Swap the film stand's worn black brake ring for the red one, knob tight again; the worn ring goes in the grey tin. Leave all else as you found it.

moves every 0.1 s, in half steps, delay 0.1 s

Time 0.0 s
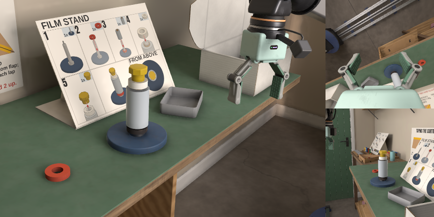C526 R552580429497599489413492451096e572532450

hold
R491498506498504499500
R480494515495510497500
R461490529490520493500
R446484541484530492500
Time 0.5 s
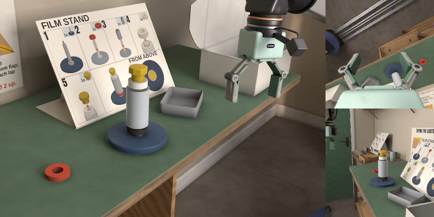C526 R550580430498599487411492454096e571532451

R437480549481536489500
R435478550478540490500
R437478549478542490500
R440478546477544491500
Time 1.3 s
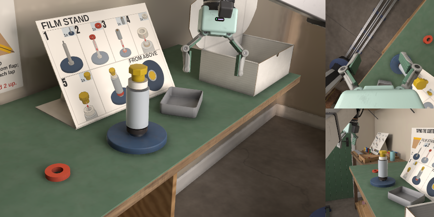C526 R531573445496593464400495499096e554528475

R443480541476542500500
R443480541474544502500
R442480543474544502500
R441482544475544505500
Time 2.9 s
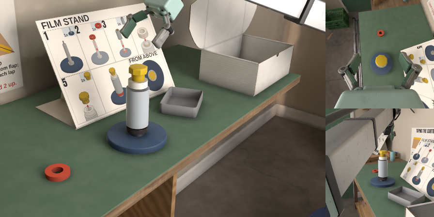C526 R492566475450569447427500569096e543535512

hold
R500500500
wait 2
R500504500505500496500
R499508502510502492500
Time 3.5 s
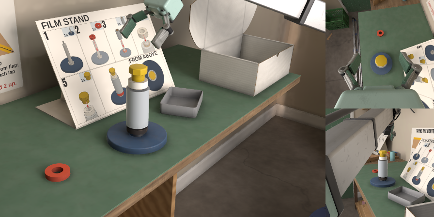C526 R491566475450569447428500569096e543535512

R499512502517504485500
R499516502523506477500
R499518502529506471500
R499520502531506468484
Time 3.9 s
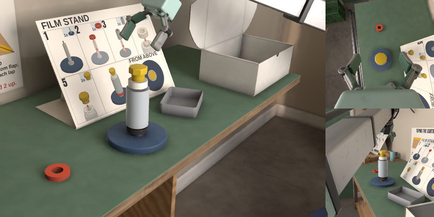C526 R491568475456578455429500571096e540533509

R498518503531506468500
R499516502531506468500
R501516503531508468500
R501516503532508466500
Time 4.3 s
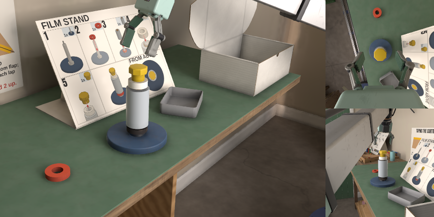C526 R491571476470591471432500573080e532528501

R501516503532508466500
R501516503531506465500
R502518501530506467500
R503522502526506469500
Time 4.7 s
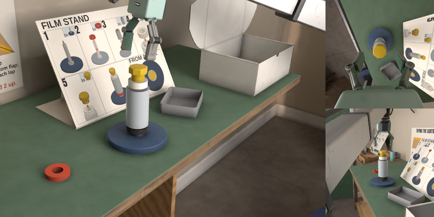C526 R491574476489599491435500576080e520526490

R502534501520504477500
R502546501512502486500
R501550503
R502546501
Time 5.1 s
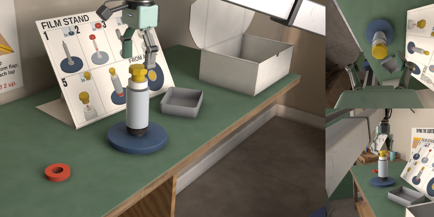C526 R492580476499600500437500577080e515529486

R500532500
hold
hold
hold
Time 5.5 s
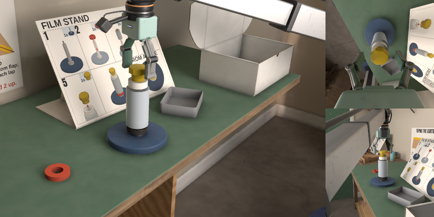C526 R492585477500600500436500577080e514534485

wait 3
R500500500500500500460
R500500500500500500460
R497500501500500500460
R497500501500500500460
R500500500500500500473
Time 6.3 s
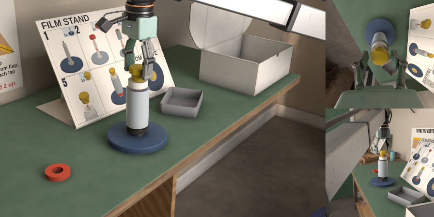C526 R491585477500600500436500577048e514534485

R500502500
hold
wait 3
R499502502500498500500
R499500502500492500500
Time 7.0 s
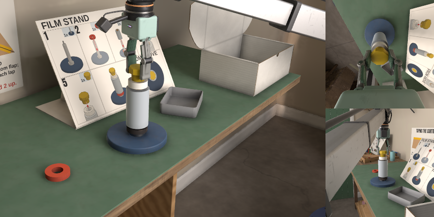C526 R491585476500600500436500577043e514534485

R499500502500470500500
R500500500500438500500
R500500500500404500500
R500500500500378500500
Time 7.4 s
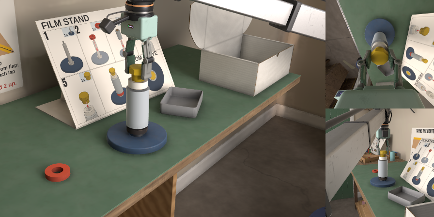C526 R492585476500600500418500557043e514534485

R499500502500362500500
R499500502500356500500
R499500502500352500500
R499500502500352500500
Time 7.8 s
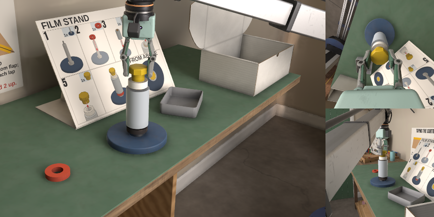C526 R492585476500600500402500481043e514534485

R499500502500352500500
R497500501500352500500
R497500501500352500500
R497500501500352500500
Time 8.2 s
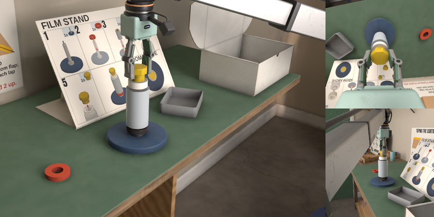C526 R492585476500600500440500420043e514534485

R497500501500352500500
R497500501500352500500
R497500501499352502500
R497500501499352502500
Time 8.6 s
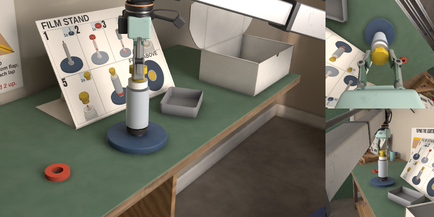C526 R492585477500600500529500404043e514534485

R497500501499352502500
R497500501499352502500
R498500499500352500500
R498500499500352500500
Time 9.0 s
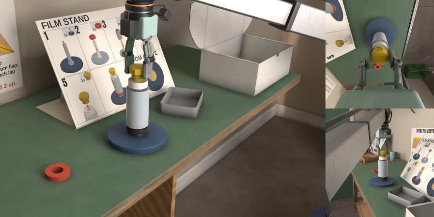C526 R492585477500600500585500448043e514534485

R498502499500352500500
R498502499500352500500
R498502499500352500500
R498502499500350500500
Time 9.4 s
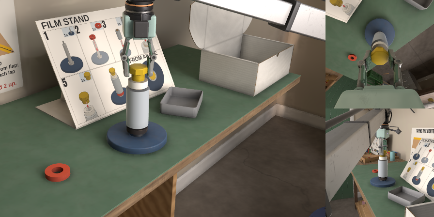C526 R492585477500600500592500538043e514534485

R498502499500350500500
R498502499500352500500
R500502500500360500500
R500502500500376500500
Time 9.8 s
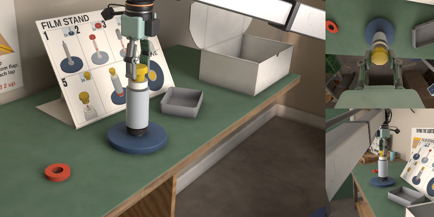C526 R491584477500600500543500590043e514534485

R500502500500406500500
R500502500500444500500
hold
hold
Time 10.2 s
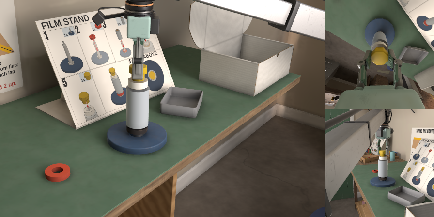C526 R491584477500600500493500600043e514534485

hold
hold
R500502500500508500514
R500502500500522500500
R500502500500558500500
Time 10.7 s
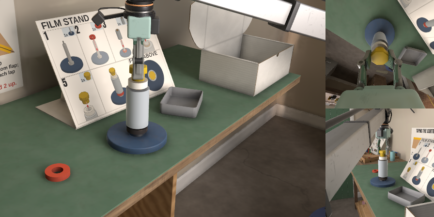C526 R491585477500600500494500600045e514534485

R500500500500594500500
R502500501500622500500
R500500500500638500500
R500500500500644500500
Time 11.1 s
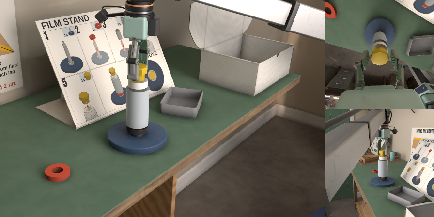C526 R491585477500600500535500594057e514534485

R500500500500648500500
R500500500500648500500
R500500500500648500500
R500500500500648500500
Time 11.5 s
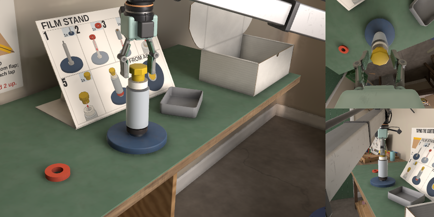C526 R492585477500600500593500538057e514534485

R500500500500648500500
R500500500500648500500
R500500500500648500500
R500500500500648500500
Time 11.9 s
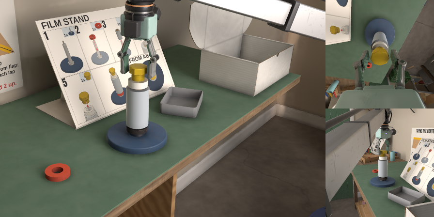C526 R492585477500600500590500456057e514534485

R500500500500648500500
R500500500500648500500
R500500500500648500500
R500500500500648500500
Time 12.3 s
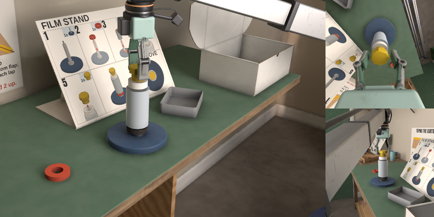C526 R492585477500600500518500402057e514534485

R500500500500648500500
R500500500500648500500
R500500500500648500500
R500500500500648500500
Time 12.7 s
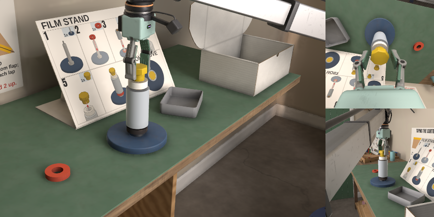C526 R492585477500600500447500415057e514534485

R500500500500648500500
R500500500499648502500
R500500500499646502500
R500500500500640500500
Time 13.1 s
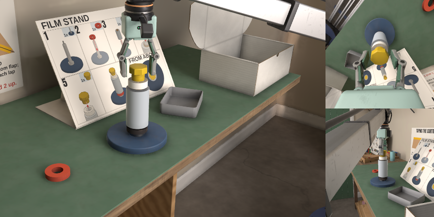C526 R492585477500600500400500493057e514534485

R500500500500630500500
R499500502500606500500
R500500500500578500476
R500498500500540500500
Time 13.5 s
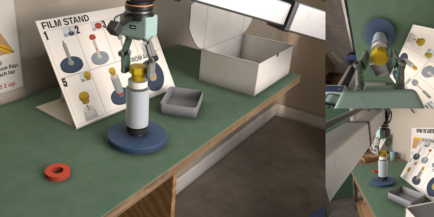C526 R491585477500600500416500554057e514534485

R500496500500506500500
R500496500500466500500
R499498502500432500500
R499498502500398500500
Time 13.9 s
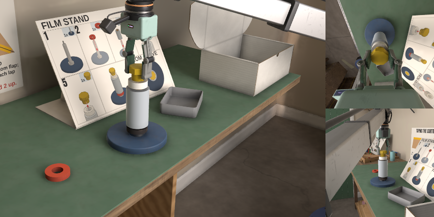C526 R492585477500600500423500563043e514534485

R499498502500374500500
R500498500500360500500
R500498500500356500500
R500498500500354500500
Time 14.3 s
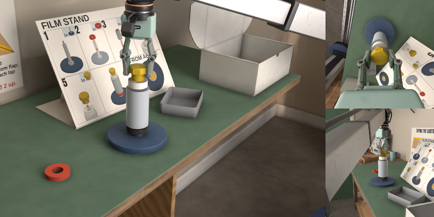C526 R492585477500600500400500495043e514534485

R499498502500352500500
R499498502500352500500
R499498502500352500500
R499498502500352500500
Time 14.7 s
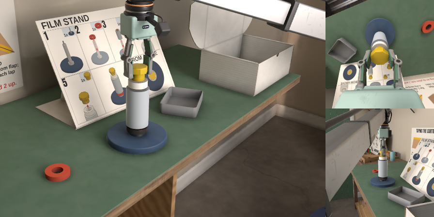C526 R492584477500600500429500430043e514534485

R499498502500352500500
R499498502500352500500
R499498502500352500500
R499500502500352500500
